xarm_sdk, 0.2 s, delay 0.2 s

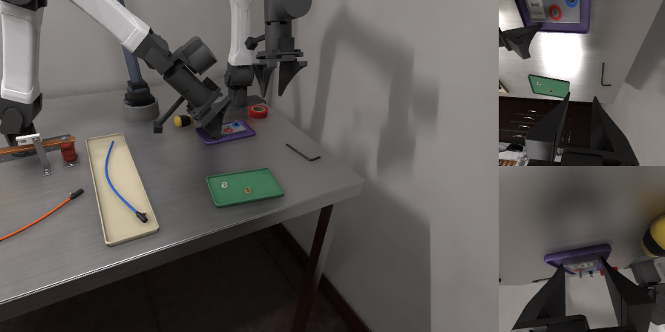R 215 120 18, 6 66 -75, -100 9 0, 63. L 334 218 152, 29 -9 -95, 28 96 0, 40. Camera 882 -234 425, -66 49 -57, 56 83 5
right.set_servo_cartesian([214.6, 120.5, 17.6, 179.8, 41.3, -95.5])
right.set_gripper_position(716)
left.set_servo_cartesian([334.2, 217.6, 152.1, -179.9, 17.6, 164.0])
left.set_gripper_position(452)

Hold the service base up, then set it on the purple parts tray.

right.set_servo_cartesian([212.6, 109.8, 45.5, 179.5, 38.5, -95.8])
left.set_servo_cartesian([334.1, 217.5, 151.9, -179.9, 17.5, 163.9])
